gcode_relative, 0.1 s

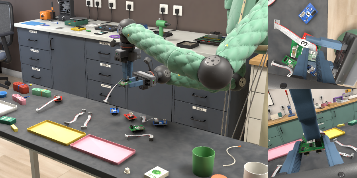R 705 99 960, 88 48 -1, 48 -88 0, 39. L 702 89 996, 1 0 -100, -87 -49 -1, 16. Camera 942 1724 1521, -15 -93 -34, -99 16 0

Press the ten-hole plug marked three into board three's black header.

T1 G91 G1 X0.0 Y0.0 Z0.0 A0.0 B0.0 C0.0 S0.5
T2 G91 G1 X0.1 Y-0.2 Z-3.4 A0.0 B0.0 C0.0 S0.0
